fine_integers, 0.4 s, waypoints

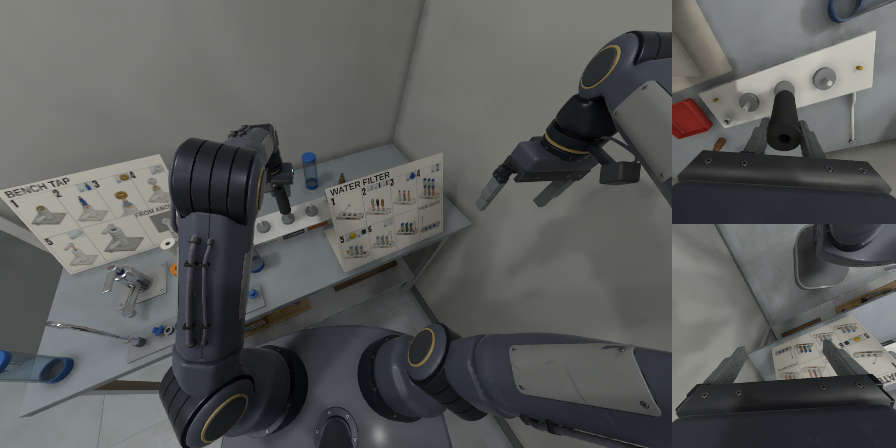R 316 -372 394, 0 0 -100, 0 100 0, 110. L 584 138 183, 17 -1 -99, 6 100 0, 40. Base. Camera 46 -6 720, 59 -4 -80, -7 -100 0
31571,-37219,39380,-35,-31410,-25,11000,58401,13827,18294,965,29734,-57,4033,0,0,0

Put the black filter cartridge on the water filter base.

31570,-37209,39382,-34,-31413,-4,11000,58473,13838,17557,965,29722,-57,3435,3,-1,-1
